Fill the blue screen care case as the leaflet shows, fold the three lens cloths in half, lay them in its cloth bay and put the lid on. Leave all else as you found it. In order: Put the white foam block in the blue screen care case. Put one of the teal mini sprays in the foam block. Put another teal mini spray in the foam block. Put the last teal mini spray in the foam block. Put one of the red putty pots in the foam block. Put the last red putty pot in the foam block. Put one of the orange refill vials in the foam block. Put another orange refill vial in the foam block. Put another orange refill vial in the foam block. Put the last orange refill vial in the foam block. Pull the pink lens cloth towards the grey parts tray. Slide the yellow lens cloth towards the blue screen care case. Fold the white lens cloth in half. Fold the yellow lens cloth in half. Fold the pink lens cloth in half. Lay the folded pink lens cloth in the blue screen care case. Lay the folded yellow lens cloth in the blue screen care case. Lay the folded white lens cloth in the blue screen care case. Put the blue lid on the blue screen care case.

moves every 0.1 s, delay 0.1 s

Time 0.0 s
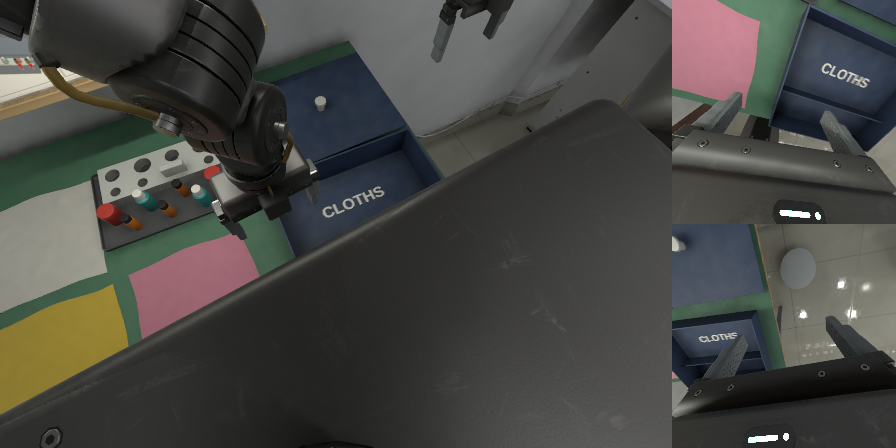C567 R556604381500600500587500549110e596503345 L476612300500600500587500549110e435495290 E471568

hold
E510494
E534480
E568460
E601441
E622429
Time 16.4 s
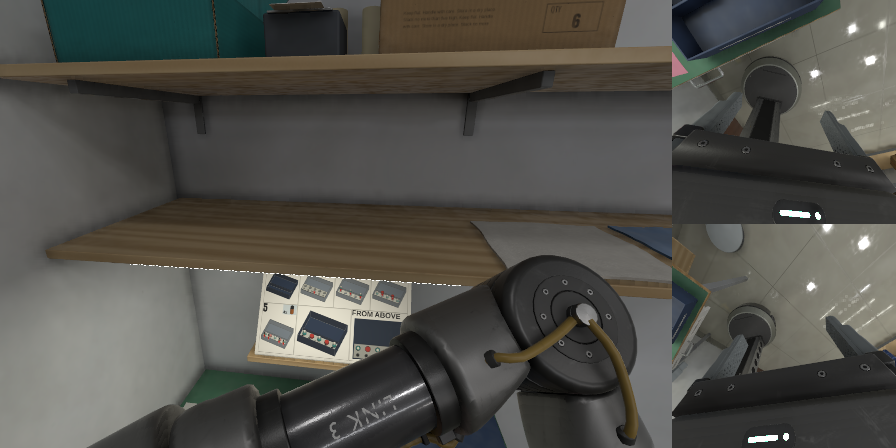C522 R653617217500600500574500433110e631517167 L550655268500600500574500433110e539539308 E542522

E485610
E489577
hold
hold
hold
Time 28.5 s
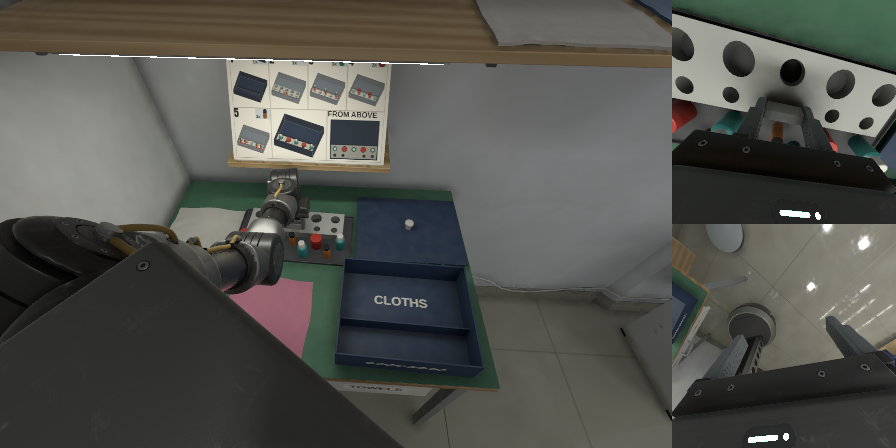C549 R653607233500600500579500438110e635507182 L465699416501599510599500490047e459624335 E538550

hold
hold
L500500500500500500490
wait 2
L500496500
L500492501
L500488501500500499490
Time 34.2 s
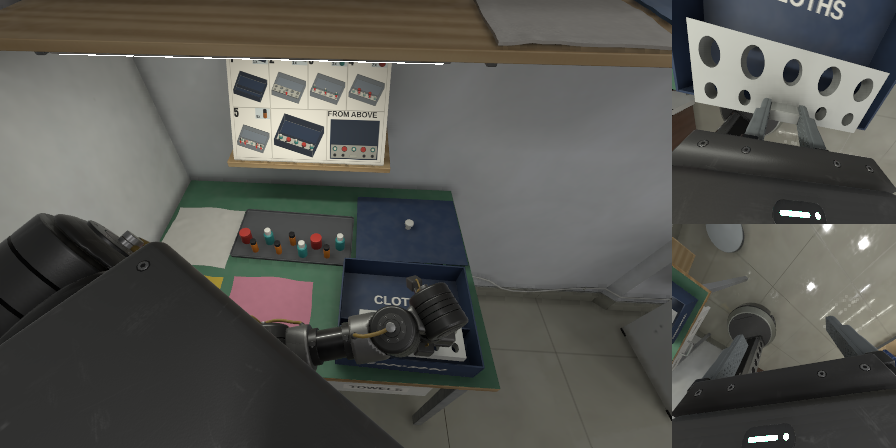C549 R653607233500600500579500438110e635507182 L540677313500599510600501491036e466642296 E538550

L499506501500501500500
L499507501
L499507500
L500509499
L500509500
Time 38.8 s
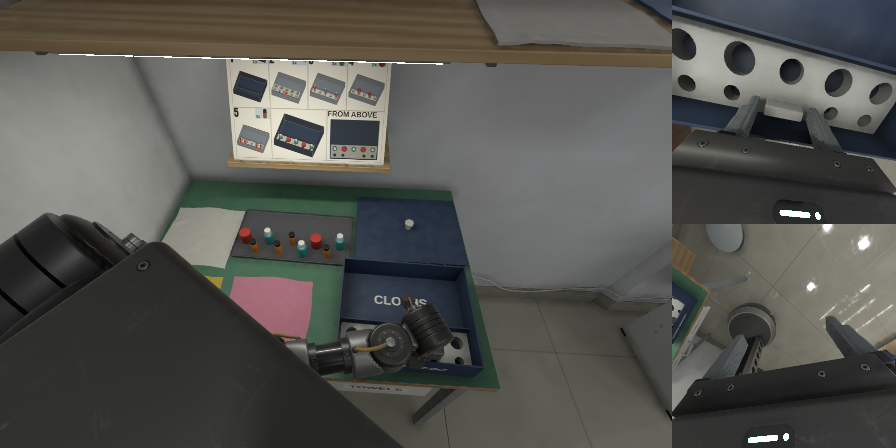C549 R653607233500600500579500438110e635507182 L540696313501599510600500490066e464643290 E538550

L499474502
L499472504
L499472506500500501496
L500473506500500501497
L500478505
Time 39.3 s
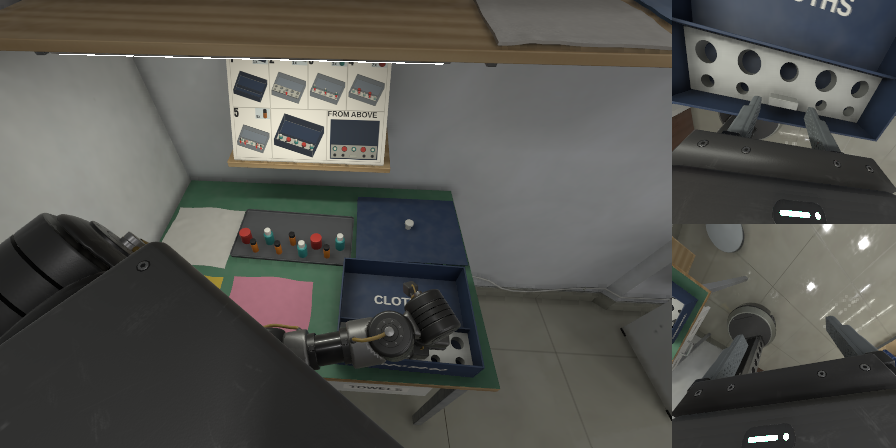C549 R653607233500600500579500438110e635507182 L540683314501599511600501490059e465643294 E538550

L500485503
L500492502
hold
hold
hold
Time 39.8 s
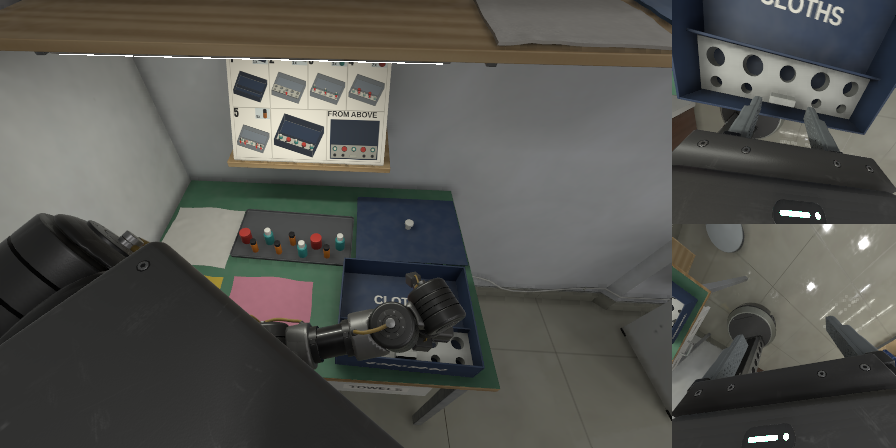C549 R653607233500600500579500438110e635507182 L540678315500599510600501490060e466642296 E538550

L497500505
L494500512
L490501521
L487501527500500499497
L484501535
L481501542
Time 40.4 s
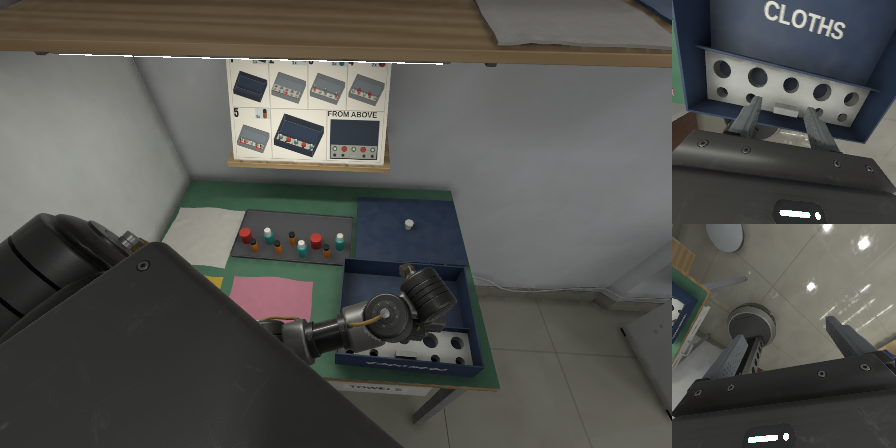C549 R653607233500600500579500438110e635507182 L537678322500599510599501490057e465642297 E538550

L478501547
L476502550
L476502552
L476502552500500500496
L476501553
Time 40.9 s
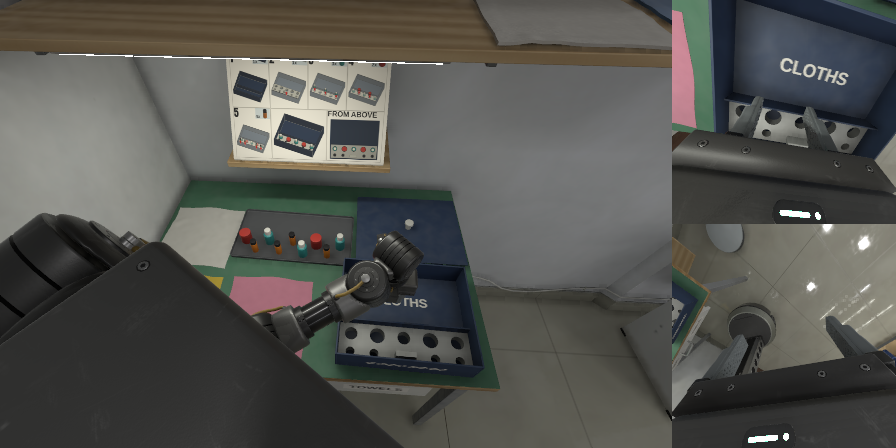C549 R653607233500600500579500438110e635507182 L527679344501600510599500490057e463642299 E538550

L476501553
L477500553
L476501552
L476501553
L476501552501500500496
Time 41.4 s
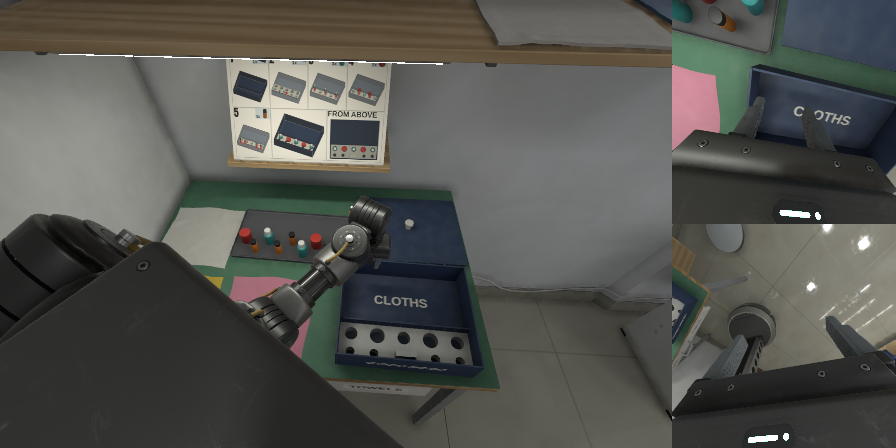C549 R653607233500600500579500438110e635507182 L516679369501600509599500490053e466639306 E538550

L477501551
L477502550501499500495
L479506545
L482511538501500500500
L488519527
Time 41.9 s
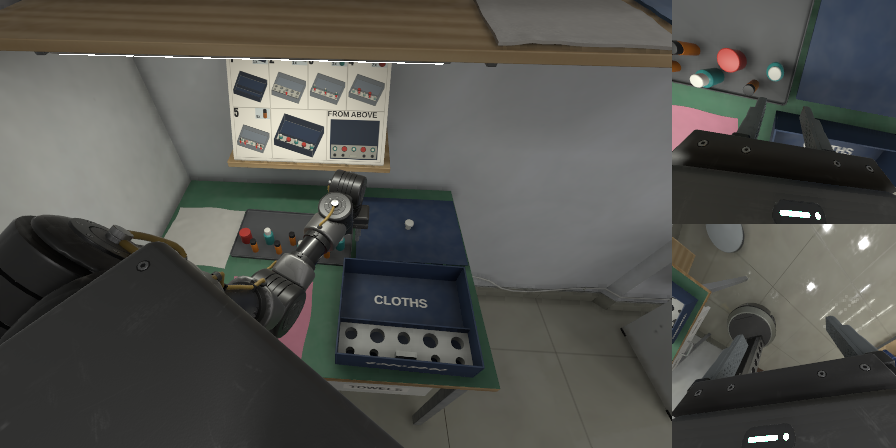C549 R653607233500600500579500438110e635507182 L506681392501600510600500490048e469634318 E538550

L493525516
L496526508
L498523504
L499519501
L500518500
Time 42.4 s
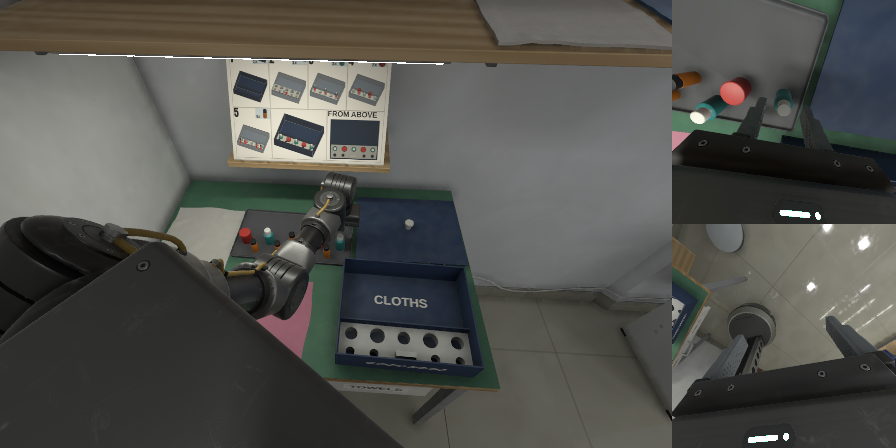C549 R653607233500600500579500438110e635507182 L502691400501599510600500490048e470630324 E538550

L500516499
L500513500
L500508500
hold
hold
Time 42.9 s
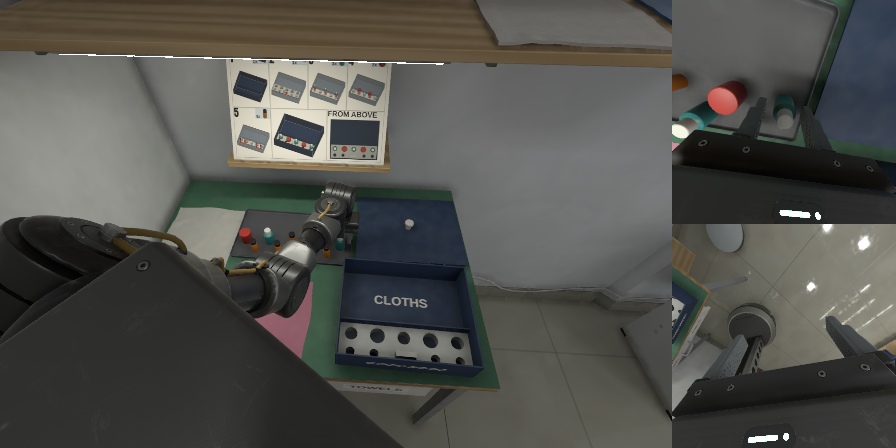C549 R653607233500600500579500438110e635507182 L502698400501599510600500490048e471630324 E538550

hold
hold
L500500500500500500494
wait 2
L500500500500500500494
hold
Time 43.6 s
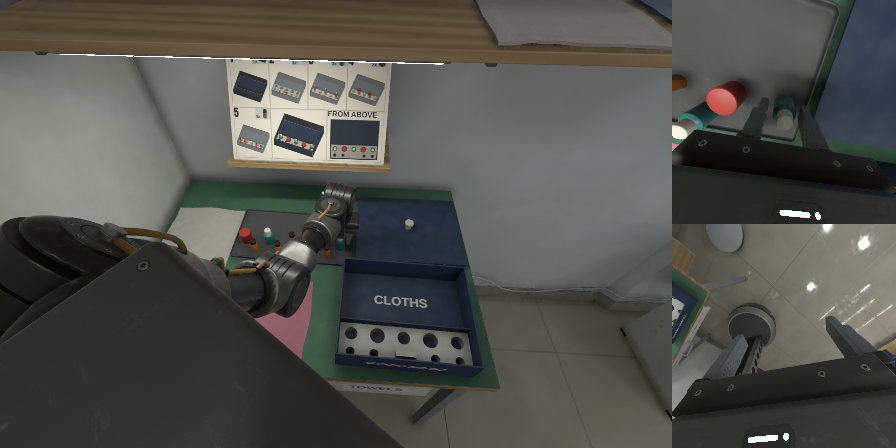C549 R653607233500600500579500438110e635507182 L502699400501599510600500490042e471630324 E538550

L500500500500500500494
hold
L500499500500500500494
hold
hold
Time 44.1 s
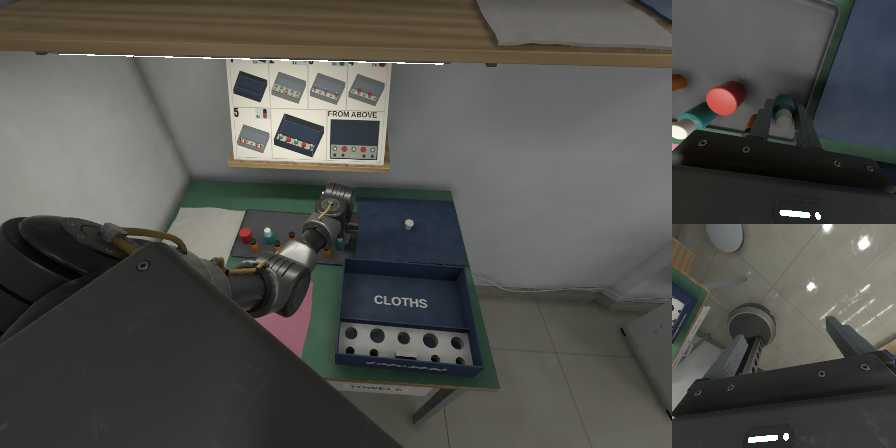C549 R653607233500600500579500438110e635507182 L502699400501599510600500490029e471630324 E538550

L500500499500500500504
hold
L500500500
hold
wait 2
L500494500
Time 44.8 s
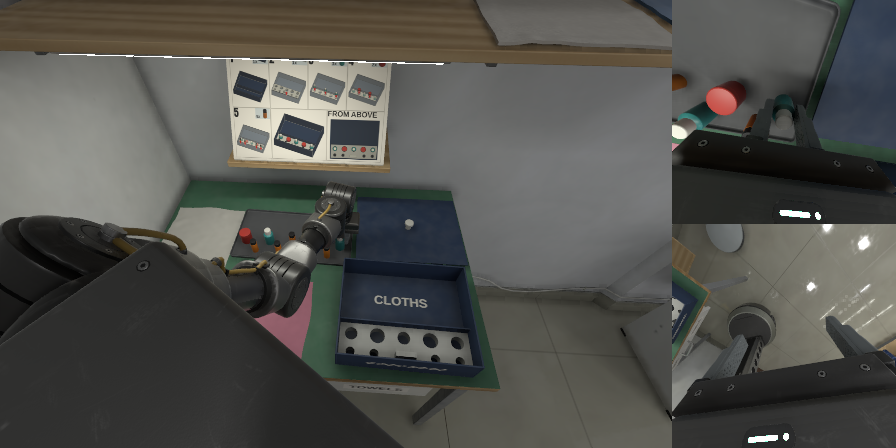C549 R653607233500600500579500438110e635507182 L502699400501599510600500490028e471630324 E538550

L500488499
L500481498
L500478496
L501471495
L502466493
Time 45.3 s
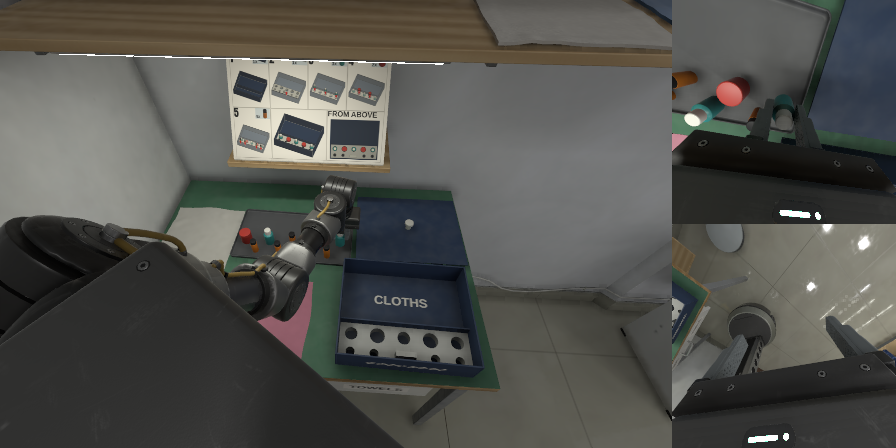C549 R653607233500600500579500438110e635507182 L502691400501599511600500490028e470631323 E538550

L502465494
L502468494
L501475495
L501483496
L500491498
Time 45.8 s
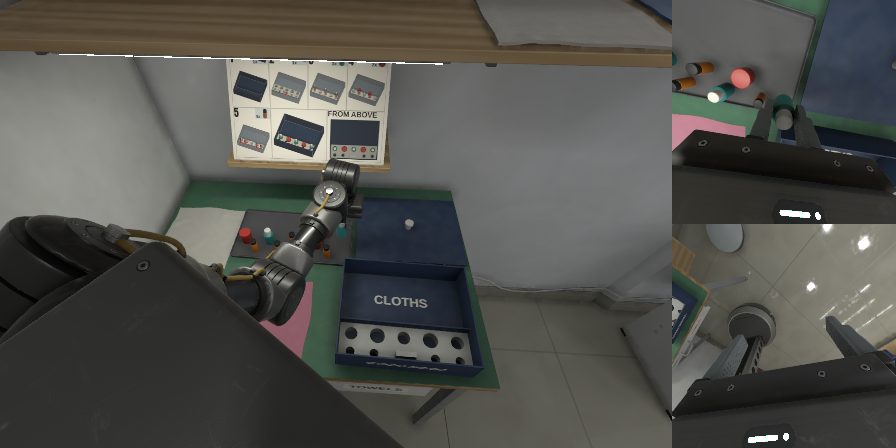C549 R653607233500600500579500438110e635507182 L503677397501599511600500490028e469632322 E538550

hold
hold
hold
B499500498
L500500500 B493500489
B482500473
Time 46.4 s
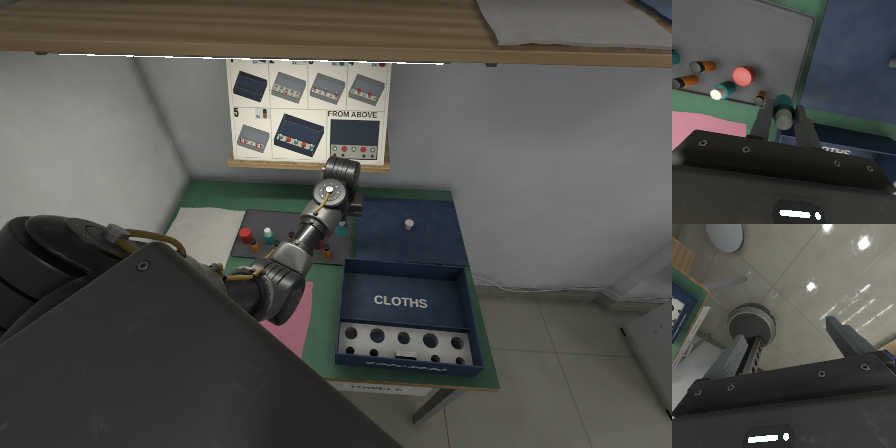C549 R653607233500600500579500438110e635507181 L503675396501599510600500490028e468632322 E538550

L501499498 B474501461
R497498493 L500496495 B475501461
B484500476
hold
L499506507
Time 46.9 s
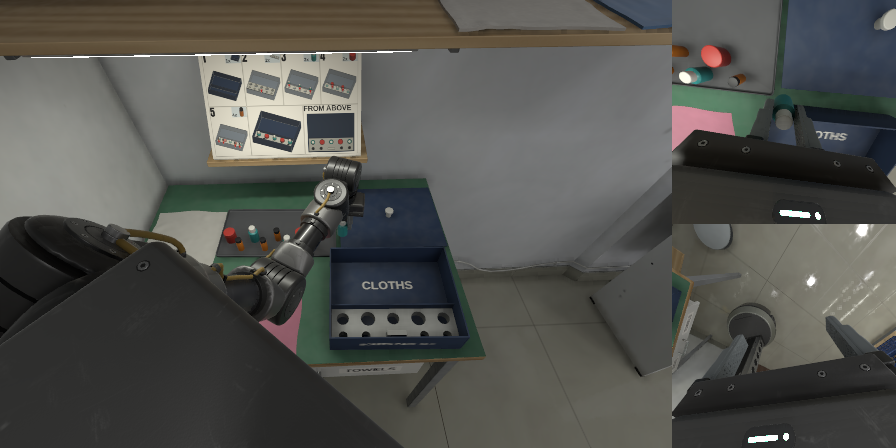C549 R653607233500600501579500438110e635507184 L504674398501599511600500490028e469632325 E538550

R502502512
hold
hold
hold
hold
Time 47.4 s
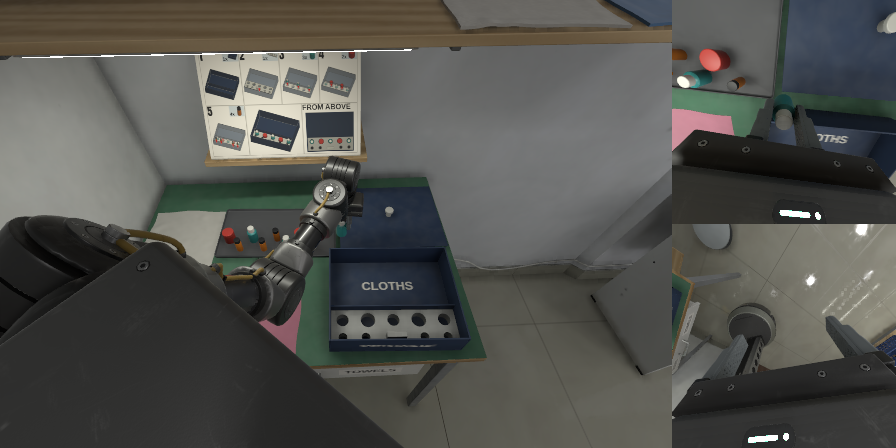C549 R653607233500600500579500438110e635506181 L503676396501599510600500490028e468632321 E538550

hold
hold
hold
hold
B500500497
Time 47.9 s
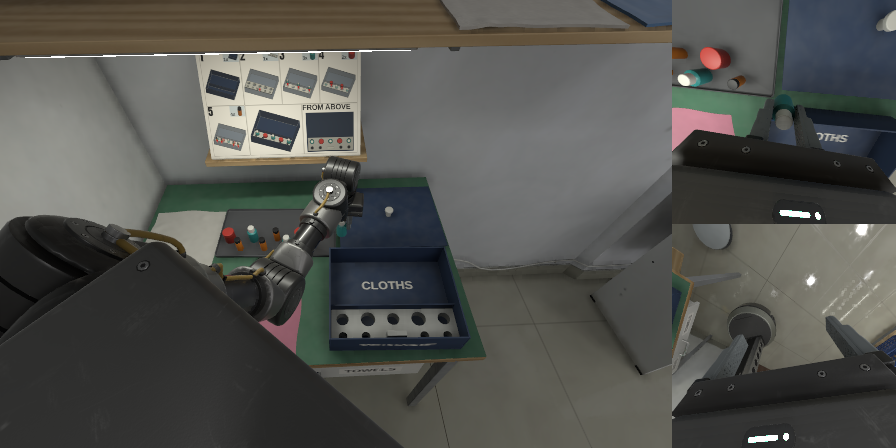C549 R653607233500600500579500438110e634506181 L503676396501599510600500490028e468632321 E538550

B500500487
B500500472
R501500500 L502501500 B500500464
B500500471
hold
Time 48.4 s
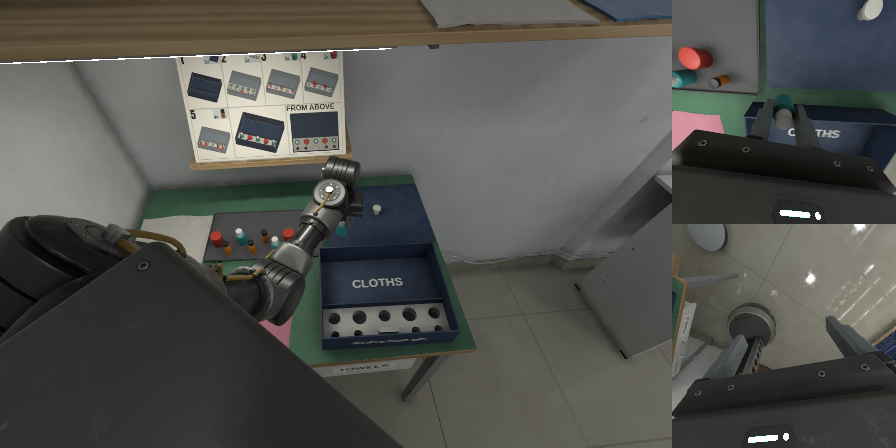C549 R653607233500600500579500438110e635506181 L503676396501599510600500490028e469632321 E538550

R499500500 L498499500
hold
hold
hold
hold
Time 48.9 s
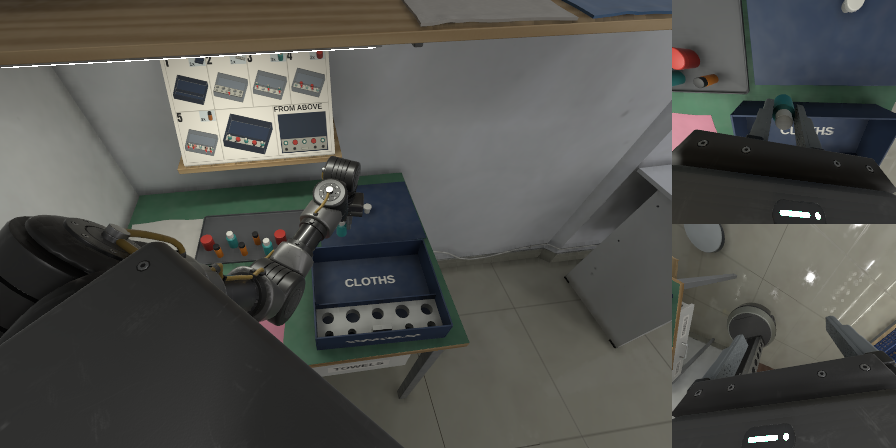C549 R653607233500600500579500438110e635507181 L503676396501599510600500490028e469632321 E538550

hold
hold
hold
hold
hold
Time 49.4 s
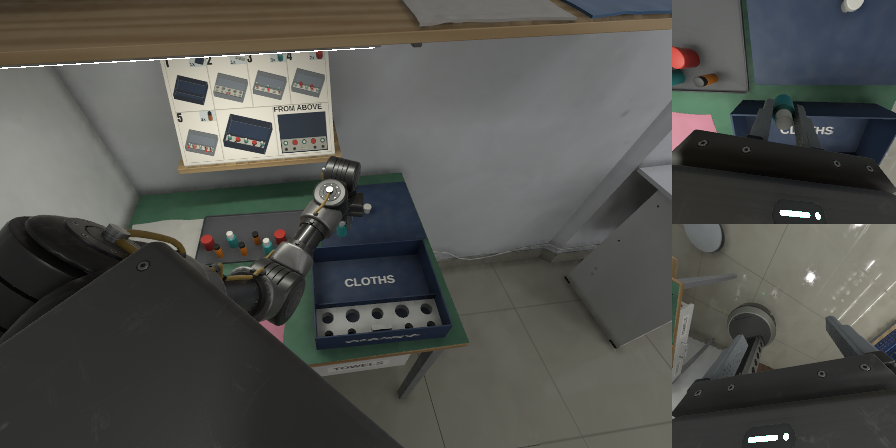C549 R653607233500600500579500438110e635507182 L503675397501599510600500490028e468632322 E538550

L504500496
L510499491500499500500
L516500485
L521500481500498500500
L527501476500497500500
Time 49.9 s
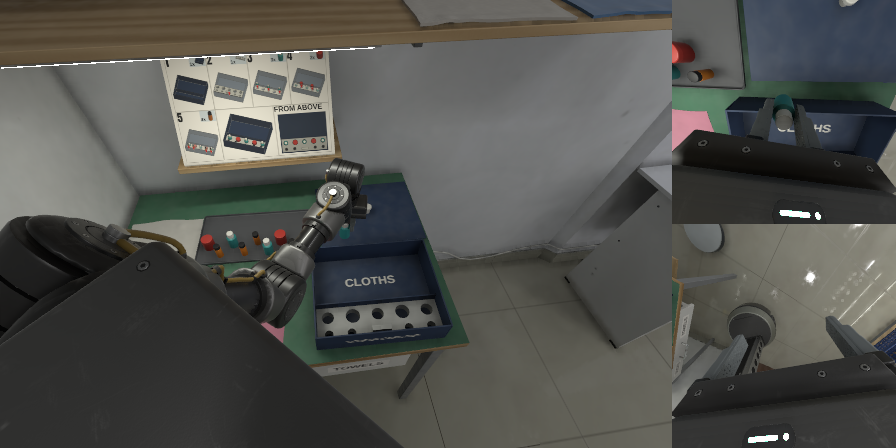C549 R653607233500600500579500438110e635507182 L506675394501599510600500491028e469632321 E538550

L532500471500497500500
L537500467500497500500
L540500463499497500500
L541501463499496500500
L541501463499496500500
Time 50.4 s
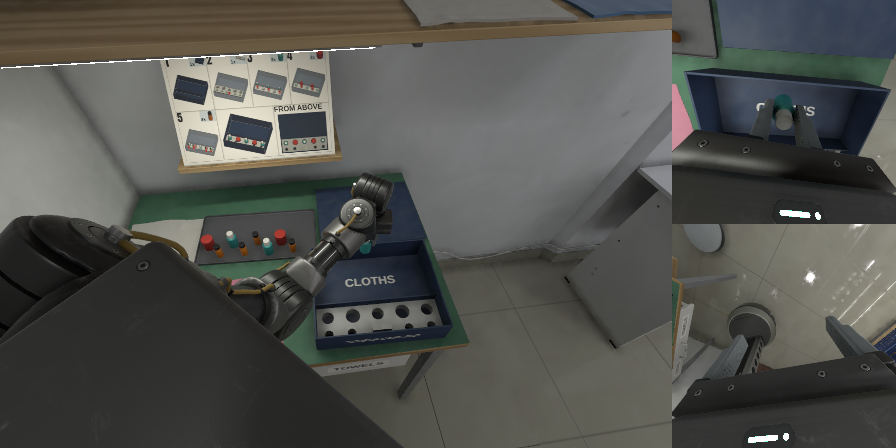C549 R653607233500600500579500438110e635507182 L521676380500599511600500496028e472634316 E538550

L540501463500496500500
L540500463500496499500
L541500462500496499500
L541500463499496500500
L540500464499497500500
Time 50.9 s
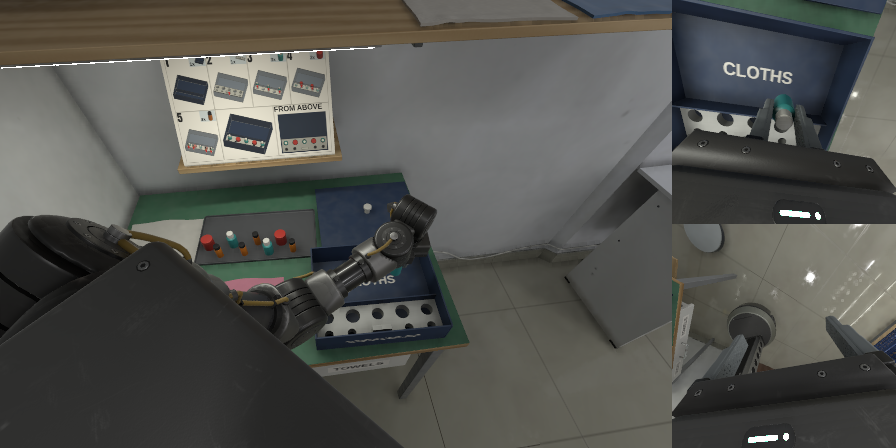C549 R653607233500600500579500438110e635507182 L540676362500599510600500503028e479634311 E538550

L538500466499497500500
L534502469500497499500
L528504475500497500500
L518511483
L509518491
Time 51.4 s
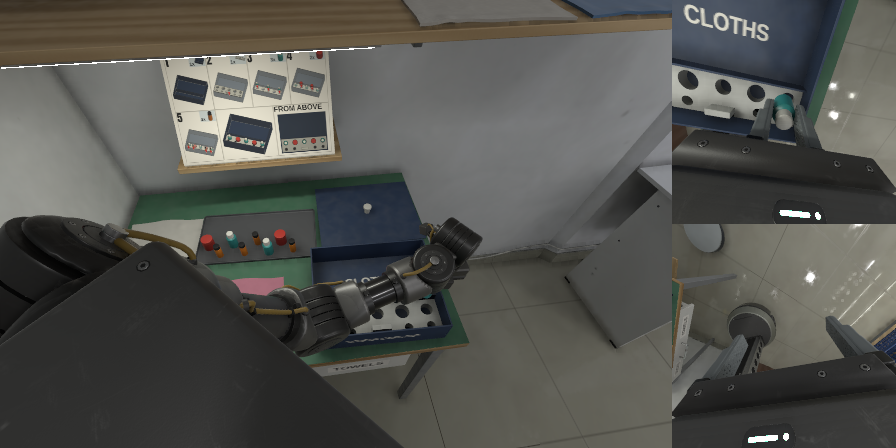C549 R653607233500600500579500438110e635507182 L557677347499600510600500508028e490631307 E538550

L503522496
L501520500
L500518500
L499517500
L499515500
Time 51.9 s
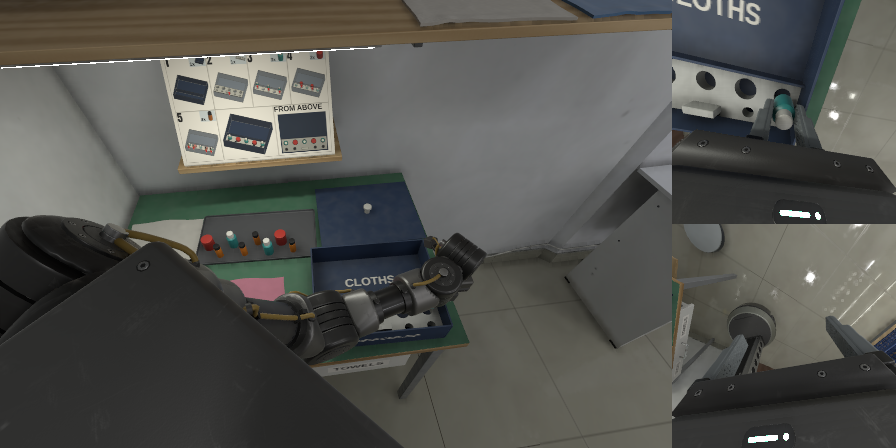C549 R653607233500600500579500438110e635507181 L560686345499600509600500509028e493631304 E538550

L500512500
L500507500
L500503500
hold
hold
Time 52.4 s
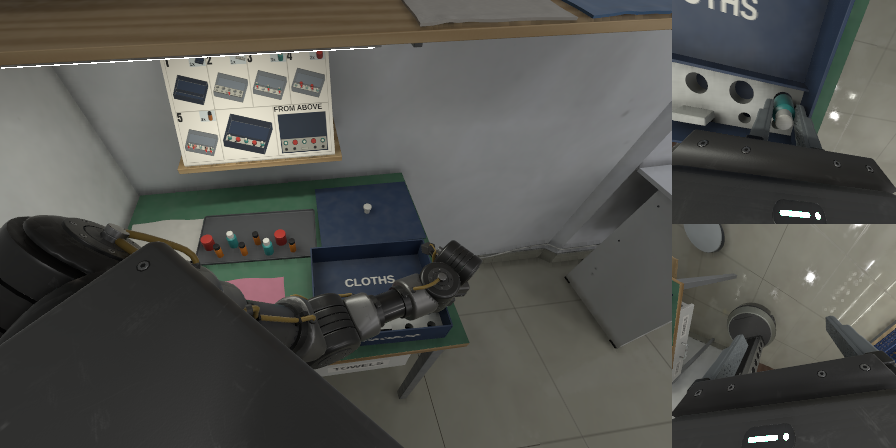C549 R653607233500600500579500438110e635507182 L560691345499600509600500509028e493631303 E538550

hold
L500501500
L499502501
L499504501
L499504501
L500504500
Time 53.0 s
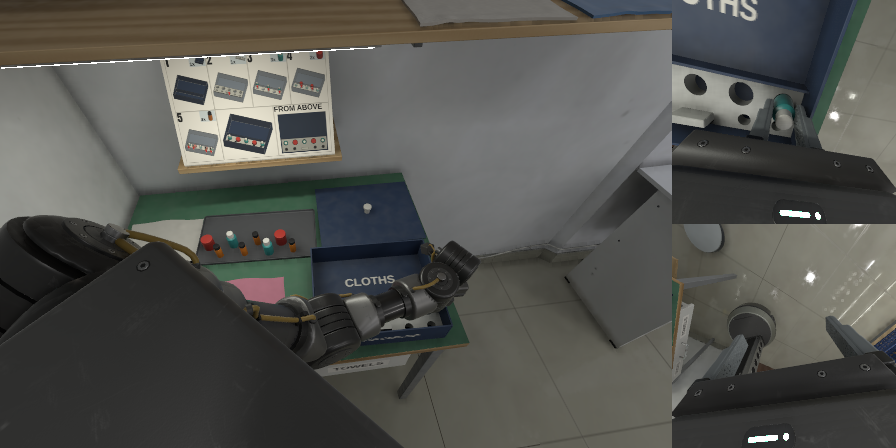C549 R653607233500600500579500438110e635507182 L560692345499600509600500509028e493631303 E538550

L500504500
L500504499
L500506500
L500507500
L500508500
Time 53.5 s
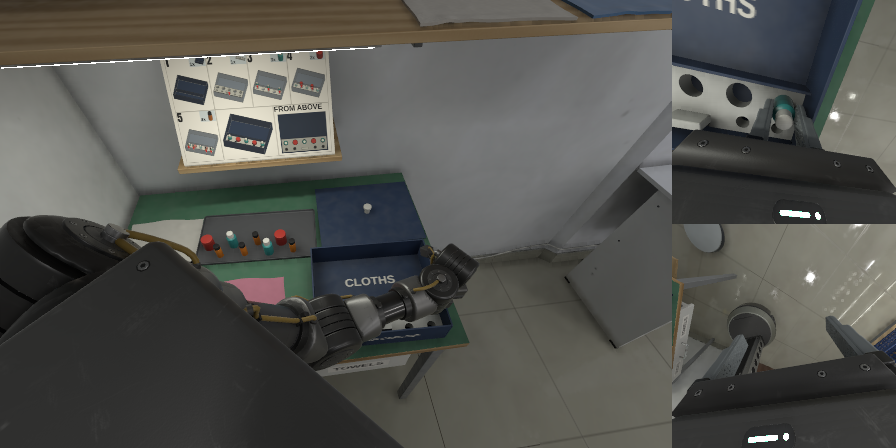C549 R653607233500600500579500438110e635507182 L560694345499600509600500509028e494631302 E538550

L499508500
L499507500
L499506500
L500505500
hold
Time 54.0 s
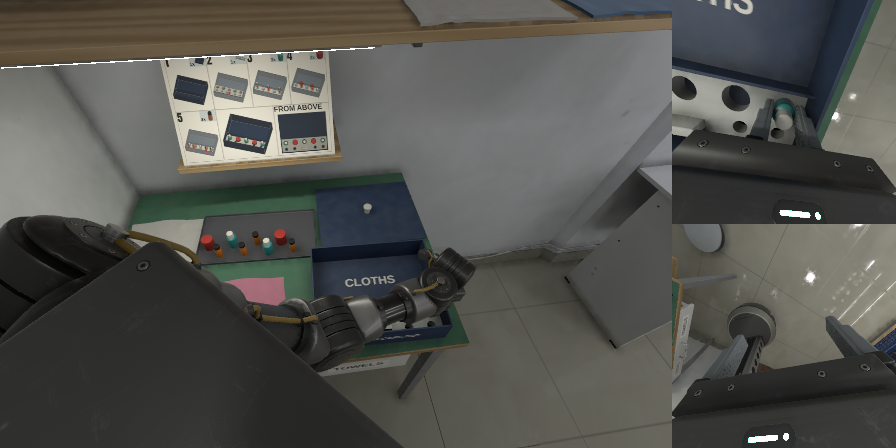C549 R653607233500600500579500438110e635507182 L560698345499600509600500508028e494631302 E538550

hold
L500500500
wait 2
L500500500500500500510
L500500500500500500505
hold
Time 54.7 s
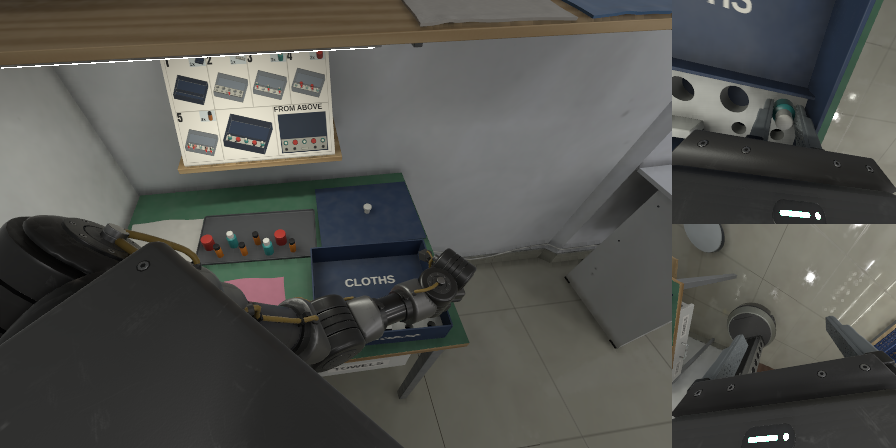C549 R653607233500600500579500438110e635507182 L560698345499600509600500509029e495630301 E538550

L500500500
hold
hold
L499494500
L499487500
L499478500
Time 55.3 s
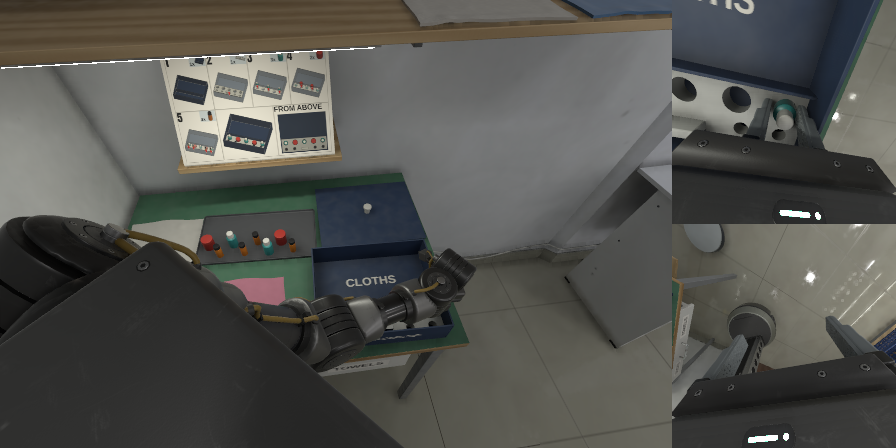C549 R653607233500600500579500438110e635507182 L560698345499600509600500509033e495630301 E538550

L499472500
L499467502
L496465504
L485468511
L473474517
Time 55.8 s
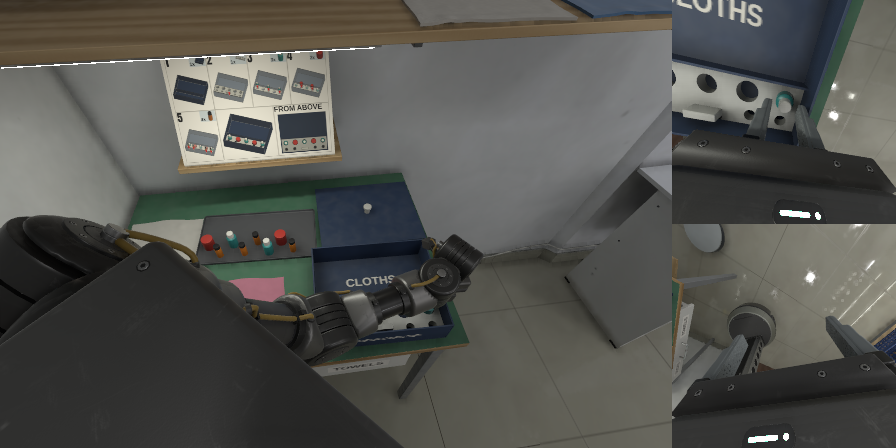C549 R653607233500600500579500438110e635507182 L559685345499600510600500509033e492631304 E538550

L460486521
L452495523500500500503
L447501522
L447501523500499500504
L447501522
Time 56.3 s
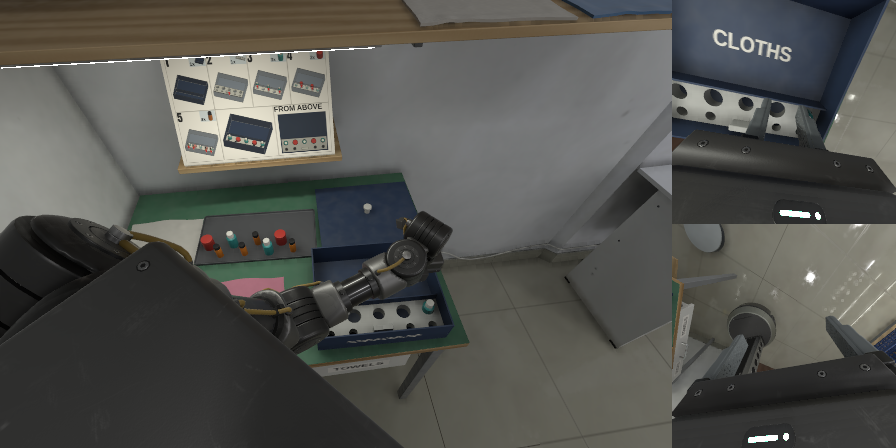C549 R653607233500600500579500438110e635507181 L541678354499600510600500509037e478635308 E538550

L448502522
L447502522
L448502522500500501503
L447501523
L448501522
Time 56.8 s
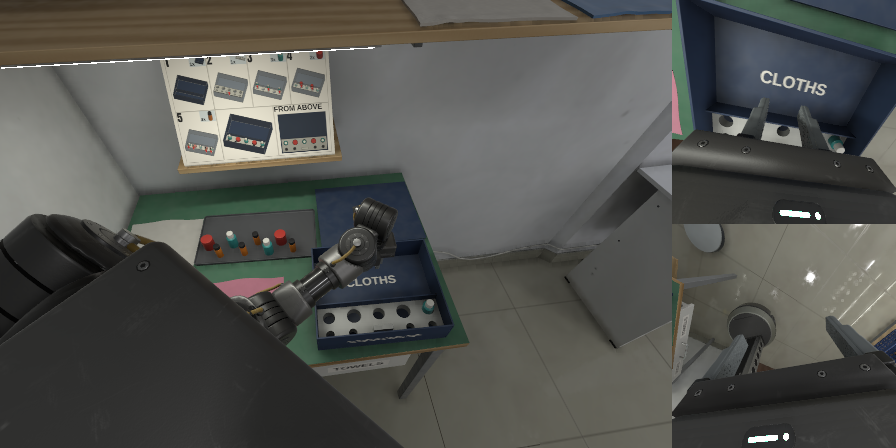C549 R653607233500600500579500438110e635507182 L517679365500600509600500509040e463639307 E538550

L447501522
L448501522501500500500
L448502522
L448501522501500501504
L447501522500500501500
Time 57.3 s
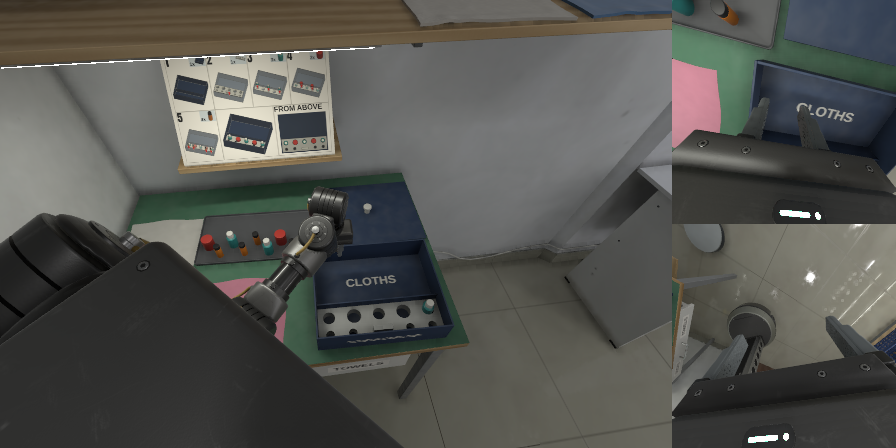C549 R653607233500600500579500438110e635507182 L492679376500599510600499509040e454641305 E538550

L447501522500500501505
L448502522
L448502522
L449501523
L450502522
